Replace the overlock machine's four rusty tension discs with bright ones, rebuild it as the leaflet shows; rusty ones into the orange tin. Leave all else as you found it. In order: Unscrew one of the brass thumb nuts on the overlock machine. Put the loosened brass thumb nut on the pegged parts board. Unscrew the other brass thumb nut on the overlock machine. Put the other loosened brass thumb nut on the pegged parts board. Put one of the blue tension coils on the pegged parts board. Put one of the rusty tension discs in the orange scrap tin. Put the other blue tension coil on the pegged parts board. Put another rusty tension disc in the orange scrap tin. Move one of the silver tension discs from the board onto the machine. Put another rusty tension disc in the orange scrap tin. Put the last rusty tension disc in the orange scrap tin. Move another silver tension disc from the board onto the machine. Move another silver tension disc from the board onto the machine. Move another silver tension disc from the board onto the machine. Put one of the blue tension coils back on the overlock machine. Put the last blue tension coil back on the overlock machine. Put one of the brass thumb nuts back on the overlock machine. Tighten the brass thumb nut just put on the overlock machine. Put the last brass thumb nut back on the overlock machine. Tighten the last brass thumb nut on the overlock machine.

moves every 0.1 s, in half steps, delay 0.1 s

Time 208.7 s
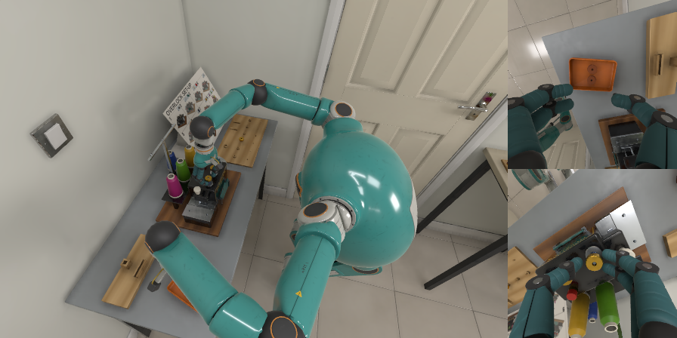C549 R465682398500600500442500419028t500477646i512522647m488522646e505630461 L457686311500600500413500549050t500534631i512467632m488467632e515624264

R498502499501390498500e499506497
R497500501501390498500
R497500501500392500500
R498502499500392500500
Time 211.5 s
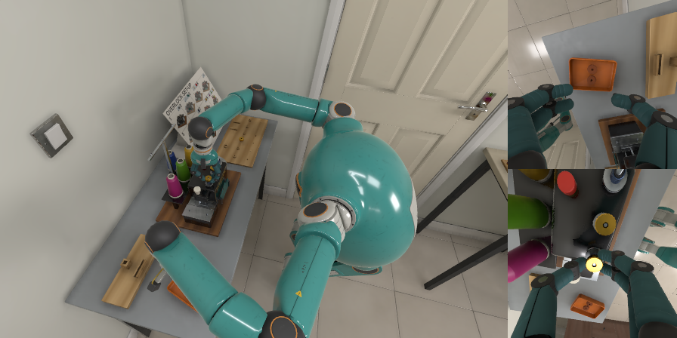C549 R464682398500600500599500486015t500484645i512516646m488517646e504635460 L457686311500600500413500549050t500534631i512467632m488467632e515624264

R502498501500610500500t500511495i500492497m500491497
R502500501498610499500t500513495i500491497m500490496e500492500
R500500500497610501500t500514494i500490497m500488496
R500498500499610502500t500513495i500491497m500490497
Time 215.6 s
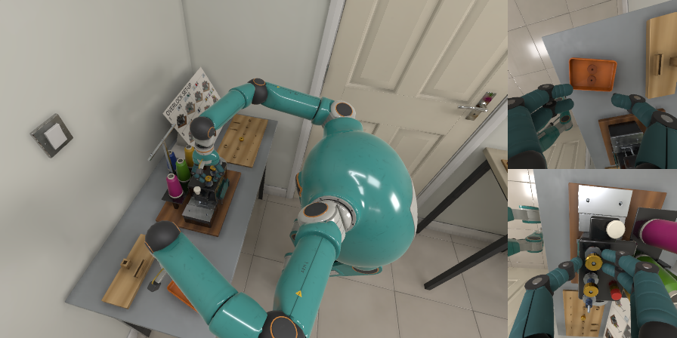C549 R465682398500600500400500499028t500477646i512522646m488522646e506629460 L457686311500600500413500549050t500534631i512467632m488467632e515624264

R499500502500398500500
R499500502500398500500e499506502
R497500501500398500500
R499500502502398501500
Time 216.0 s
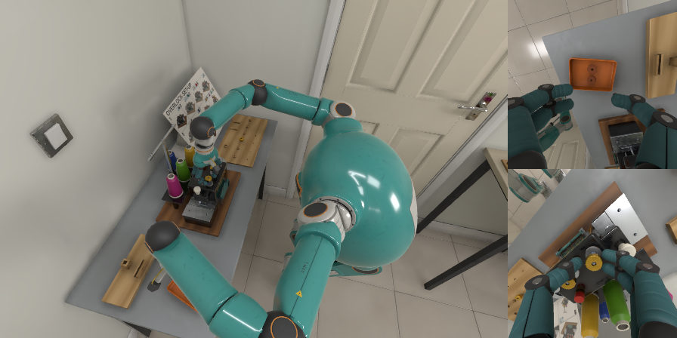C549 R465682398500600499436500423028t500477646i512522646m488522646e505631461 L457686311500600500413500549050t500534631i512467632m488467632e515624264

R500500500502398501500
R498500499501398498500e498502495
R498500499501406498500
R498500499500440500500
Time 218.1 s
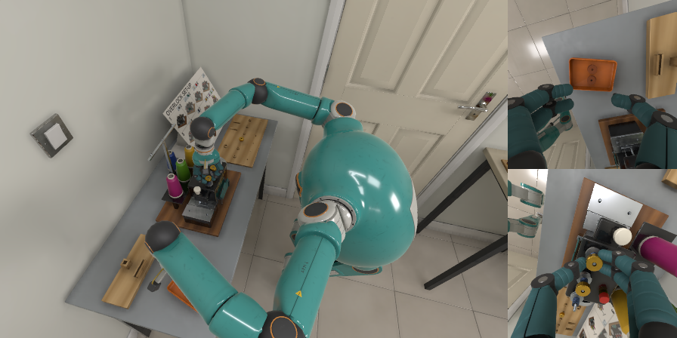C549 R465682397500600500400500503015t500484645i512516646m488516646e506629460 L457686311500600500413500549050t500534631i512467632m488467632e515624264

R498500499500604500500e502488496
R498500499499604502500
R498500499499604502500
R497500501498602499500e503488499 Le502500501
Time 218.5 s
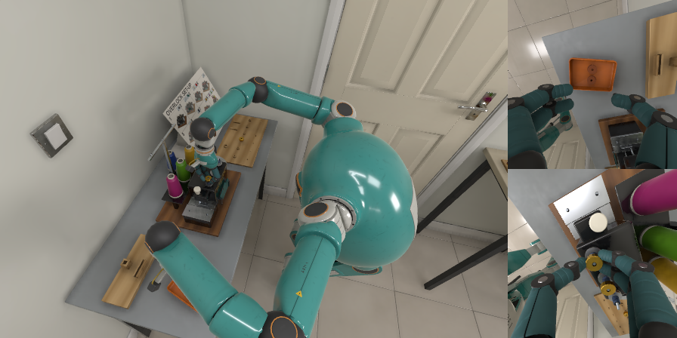C549 R465682397500600500431500572015t500484645i512516646m488516646e506627460 L457686311500600500413500549050t500534631i512467632m488467632e515624264

R497500501498602499500
R497500501499604502500
R497500501499606502500
R496500503500598500500e504482495
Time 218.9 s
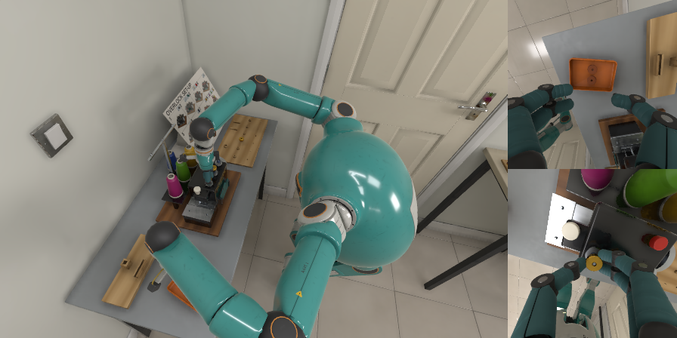C549 R465682397500600500501500600015t500484645i512516646m488516646e506625459 L457686311500600500413500549050t500534631i512467632m488467632e515624264

R496500503500562500500
hold
hold
R501500503
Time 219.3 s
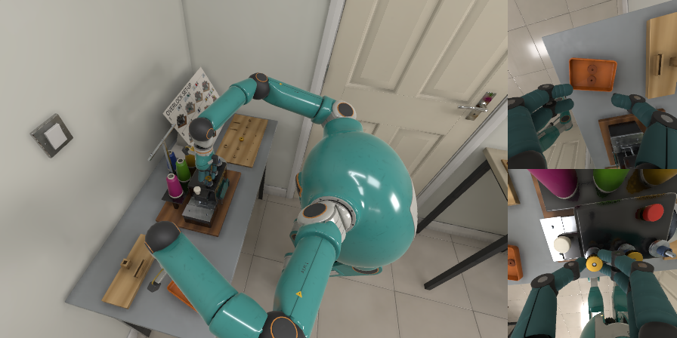C549 R465682397500600500528500596015t500484645i512516646m488516646e507623459 L457686311500600500413500549050t500534631i512467632m488467632e515624264

hold
Rt500512495i500492497m500491496
Rt500504499i500497499m500497499
Rt500499500i500501500m500501500
Rt500498500i500502500m500502500
R500498500t500498499i500504500m500503500
R500492500t500497499i500505500m500504500
R500482500t500496499i500505500m500504500
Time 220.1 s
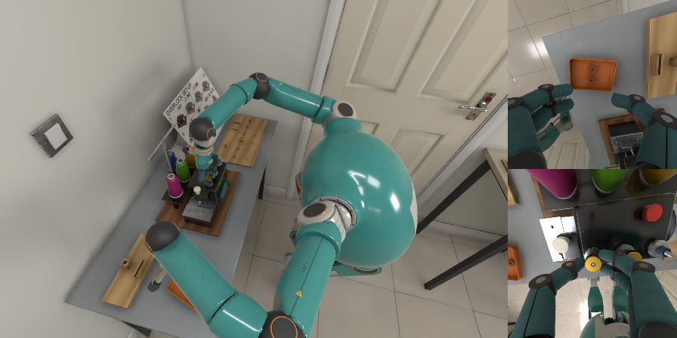C549 R465682397500600500528500596021t500480645i512518646m488519647e507622459 L457686311500600500413500549050t500534631i512467632m488467632e515624264

R500468500t500496500
R501458503500496500500
R508458526500482500500t500499501
R514466553501464498500
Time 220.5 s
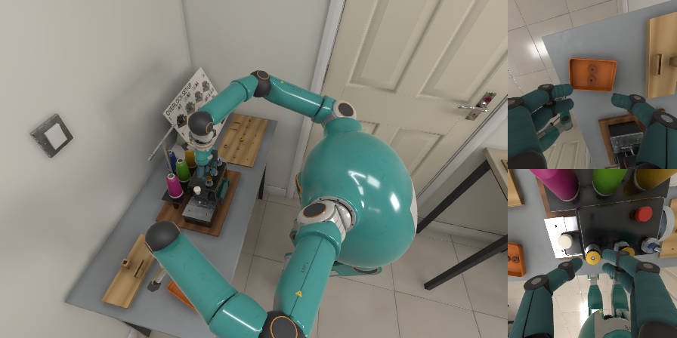C549 R465676397500600500527500596029t500476645i512522646m488522647e508620459 L457686311500600500413500549050t500534631i512467632m488467632e515624264

R522480579501444498500
R526496597501432498500
R527500604500428500500e537510598
R527500604500426500500e542508592
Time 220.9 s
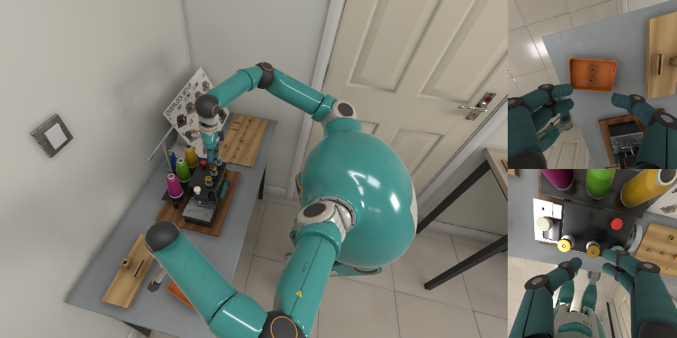C549 R470671416500600500482500598029t500476646i512522646m488522647e514620479 L457686311500600500413500549050t500534631i512467632m488467632e515624264

R528500602501426498500e546512584
R528502602501426498500e549516579
R528506602501426498500e555514575
R526508603501426498500
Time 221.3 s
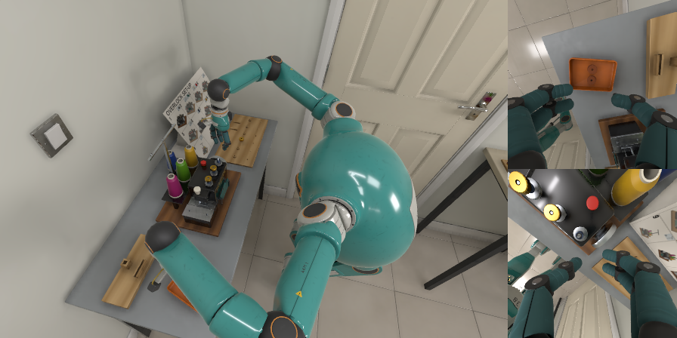C549 R475671439499600500433500574029t500476646i512523646m488522647e526623498 L457686311500600500413500549050t500534631i512467632m488467632e515624264

R527518602501428498500
R527526600501428498500
R526538597501426498500
R525546592500426500500
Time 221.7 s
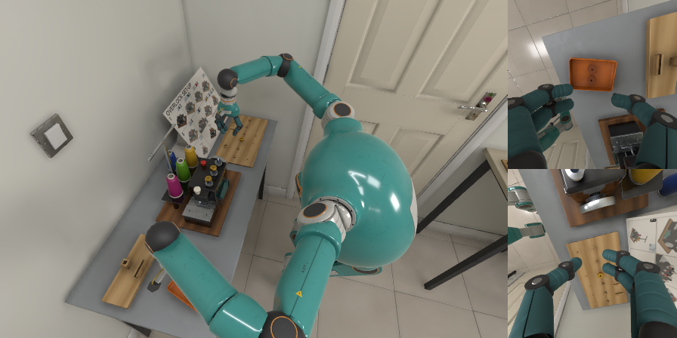C549 R481676461500600500404500528029t500476646i512523646m488522647e539628511 L457686311500600500413500549050t500534631i512467632m488467632e515624264

R523556586502426501500
R523566582503426499500e553520532
R520574574501426498500
R518576569500426500500
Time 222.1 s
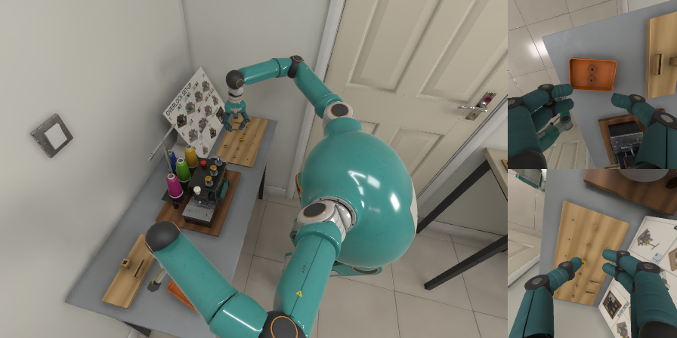C549 R486689480500600500404500473029t500476646i512523646m488522647e551634519 L457686311500600500413500549050t500534631i512467632m488467632e515625264

R517578566500426500500
R517578561500428500500
R513562546502438501500
R509540531502452501500
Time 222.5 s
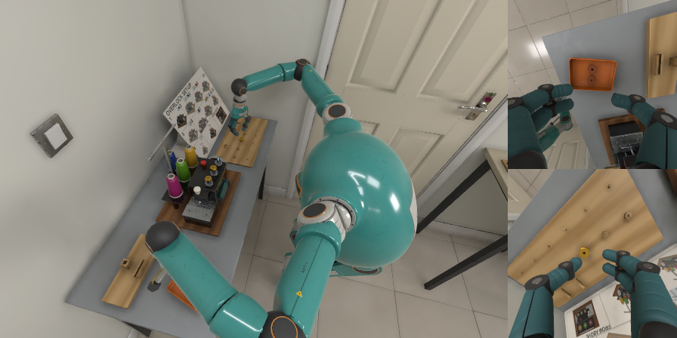C549 R489706494501600499431500427029t500476646i512523646m488522647e558639523 L457686311500600500413500549050t500534631i512467632m488467632e515624264

R505520518500472500500
hold
hold
hold
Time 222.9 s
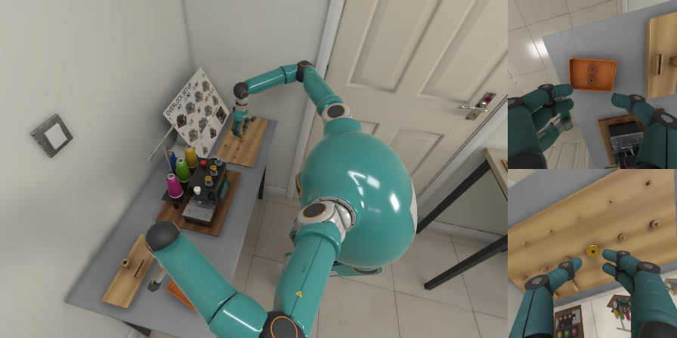C549 R490710497500600500445500417029t500476646i512523646m488522647e559640523 L457686311500600500413500549050t500534631i512467632m488467632e515624264

R501512498
R504524497
R504534497
R503538499
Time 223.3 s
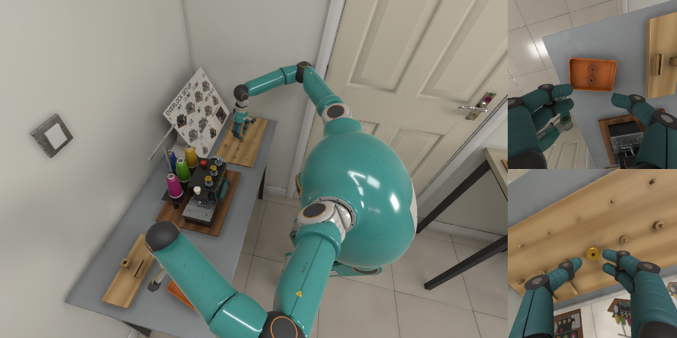C549 R490714496500600500445500417029t500476646i512523646m488522647e559642523 L457686311500600500413500549050t500534631i512467632m488467632e515624264

R503532499502500501500
R500522500e498498499
R500514500e498496499
R500508500e500500500
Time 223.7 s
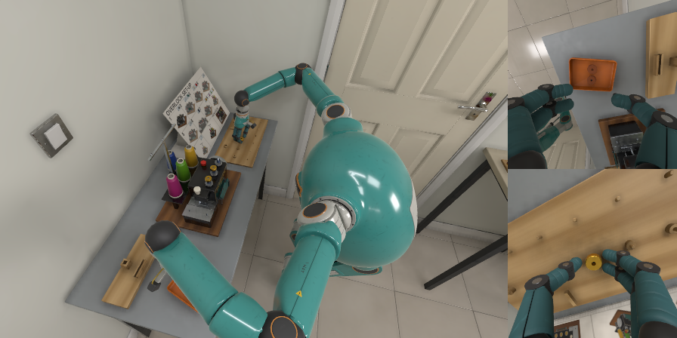C549 R491719496500600500445500417029t500476646i512523646m488522647e558643523 L457686311500600500413500549050t500534631i512467632m488467632e515624264

Re502504501
hold
hold
hold
R498500499t500506500i500496501m500495500
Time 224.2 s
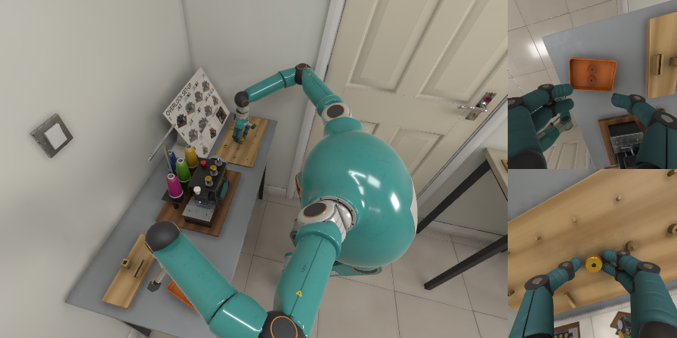C549 R491720496500600500445500417029t500476646i512523646m488522647e558643523 L457686311500600500413500549050t500534631i512467632m488467632e515624264

R497500501
Rt500506500i500496500m500495500
Rt500506500i500494500m500495500
Rt500506500i500494500m500495500
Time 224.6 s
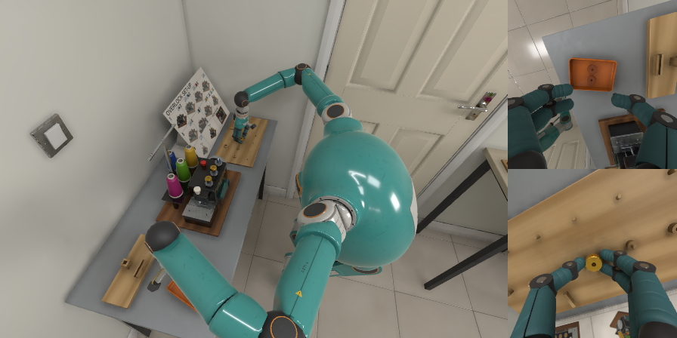C549 R490720497500600500445500417018t500482646i512518647m488518647e558643523 L457686311500600500413500549050t500534631i512467632m488467632e515624264

Rt500502499i500499500m500499500
Rt500508497i500496498m500495498
Rt500514494i500491496m500490496
R500498500t500518492i500487495m500487495
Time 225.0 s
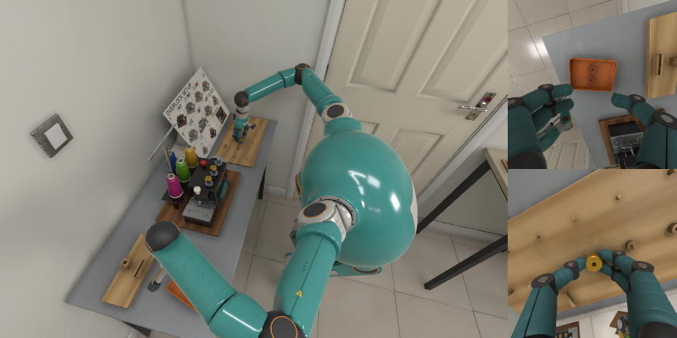C549 R490720497500600500445500417016t500484646i512517647m488517647e558643523 L457686311500600500413500549050t500534631i512467632m488467632e515624264

R500492500m500487495
R500482500i500487495m500486495
R500474500500496500500
R498462495500478500500
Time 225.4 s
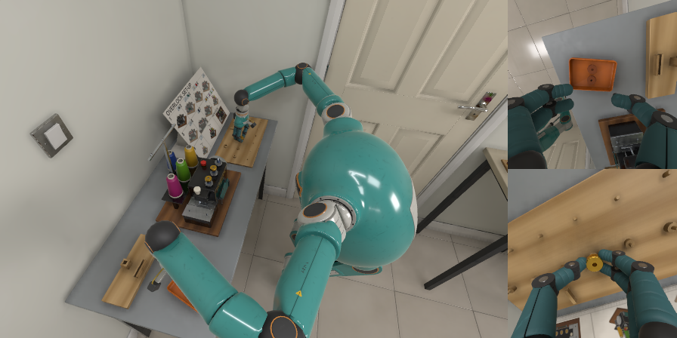C549 R490717496500600500446500416015t500485645i512517647m488516647e559642523 L457686311500600500413500549050t500534631i512467632m488467632e515624264

R497448488500458500500
R492432474501438498500
R488420461501424498500
R485412453500418500500
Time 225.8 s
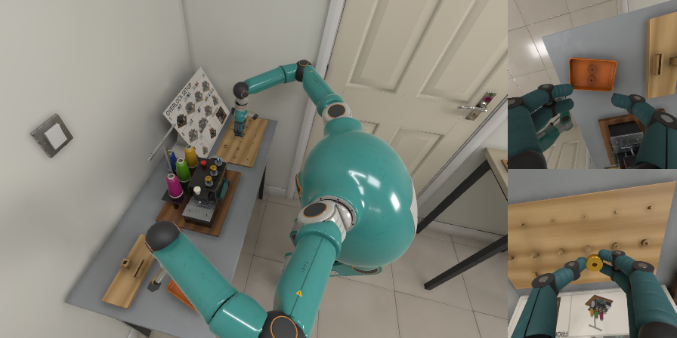C549 R489703491500600501486500401015t500485645i512517647m488516647e557638522 L457686311500600500413500549050t500534631i512467632m488467632e515624264

R486412451501418498500e471472486 Le500502500
R485418444501418498500e461470479
R484422437501418498500
R481432429499418497500
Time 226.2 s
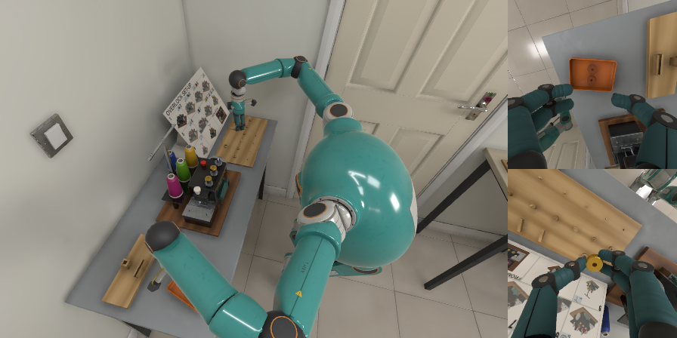C549 R486684479500600501547501412015t500485645i512517647m488516647e549632518 L457686311500600500413500549050t500534631i512467632m488467632e515624264

R476444420498418499500
R474458412500418500500
R474468407500418500500
R474476406500418500500e431492445
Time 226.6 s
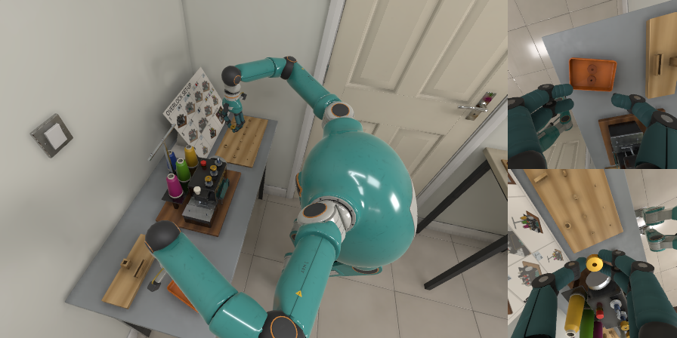C549 R481674460500600500590500456014t500485645i512517647m488516647e535631509 L457686311500600500413500549050t500534631i512467632m488467632e515624264

R474484403500416500500e436492440
R474492403500418500500e435496437
R474498403500418500500e439502433
R474500406500418500500e444504431
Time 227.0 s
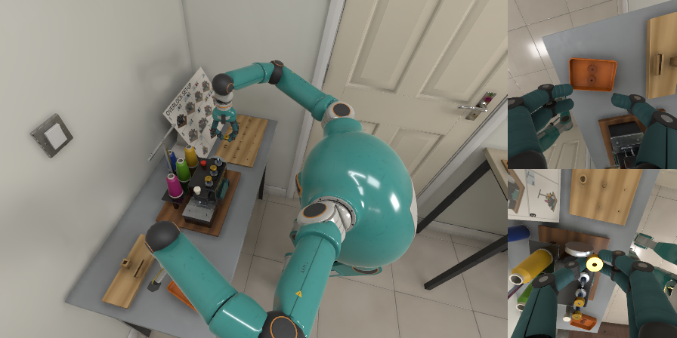C549 R475672439500600501598500518014t500485645i512517647m488516647e521630495 L457686311500600500413500549050t500534631i512467632m488467632e515624264

R476502411500420500500e451508432
R480502431500432500500e464506445
R488500452500448500500e480500464
R493502477499470502500
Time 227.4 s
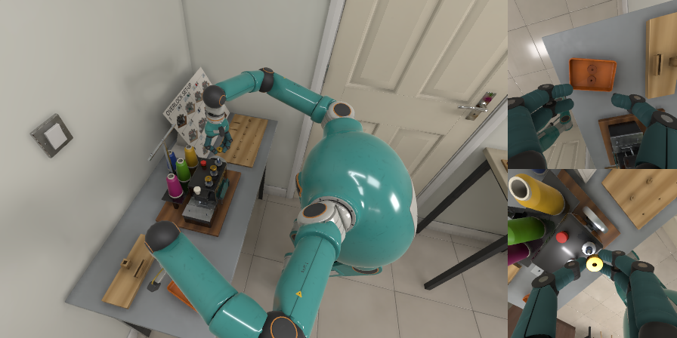C549 R472672423501600501577499564014t500485645i512517647m488516647e513631483 L457686311500600500413500549050t500534631i512467632m488467632e515624264

hold
hold
R502500501
hold
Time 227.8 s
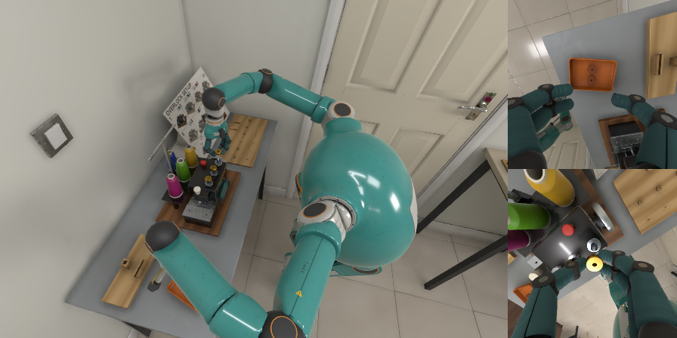C549 R471672423500600500574500567014t500485645i512517647m488516647e513631482 L457686311500600500413500549050t500534631i512467632m488467632e515624264

R498508504500498500500
R497516507500496500500
R497520507501496498500
R496520503500496500500
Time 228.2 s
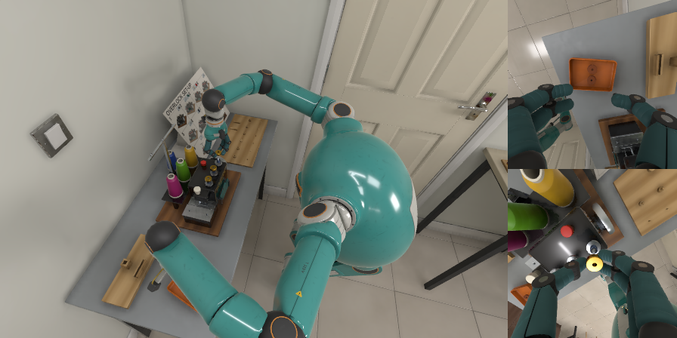C549 R471675424500600500573500569014t500485645i512517647m488516647e513633483 L457686311500600500413500549050t500534631i512467632m488467632e515624264

R497520501500498500500
R500518500
R500516500
R500516500
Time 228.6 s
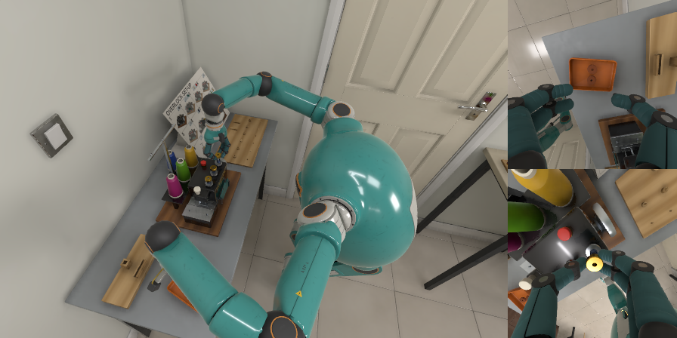C549 R470679424500600500572500569014t500485645i512517647m488516647e513635484 L457686311500600500413500549050t500534631i512467632m488467632e515624264

R500514500
R500512500
hold
hold
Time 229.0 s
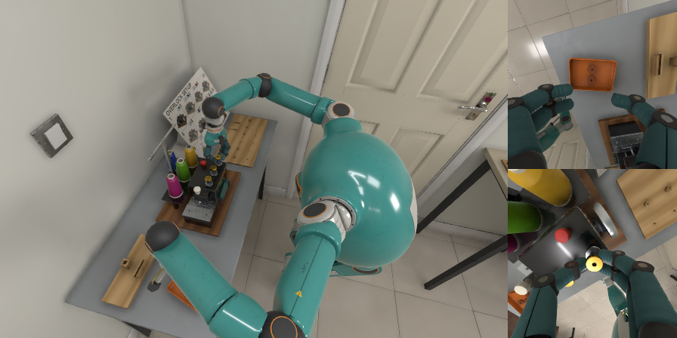C549 R470681424500600500572500569014t500485645i512517646m488516647e513636484 L457686311500600500413500549050t500534631i512467632m488467632e515624264

R502502501498512499500
R500502500498528499500
R499502502500560500500
R499502502502592501500e502492501
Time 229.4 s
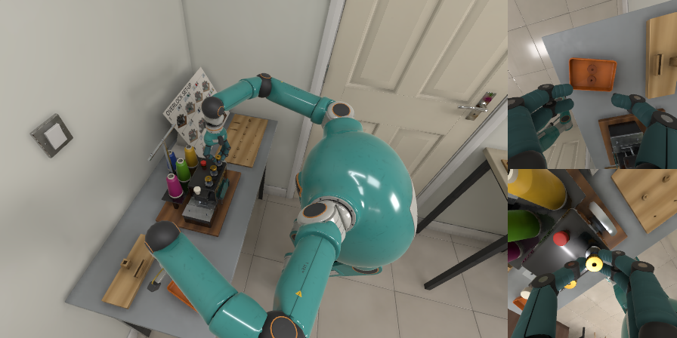C549 R470681424500600500586500550014t500485645i512516646m488516647e513636484 L457686311500600500413500549050t500534631i512467632m488467632e515624264

R499502502500606500500
R501502503500608500500e505488504
R501502503500608500500
R501502503500608500500
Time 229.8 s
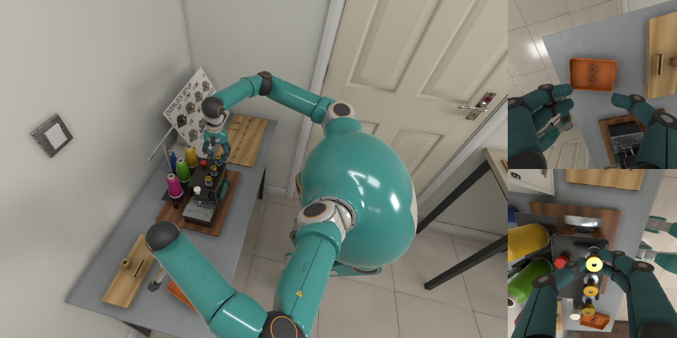C549 R470682424501600500596499473014t500485645i512516646m488516647e513634484 L457686311500600500413500549050t500534631i512467632m488467632e515624264

R501502503499608502500
R501502503499606502500e505488504
R501502503500608500500
R503502504500610500500
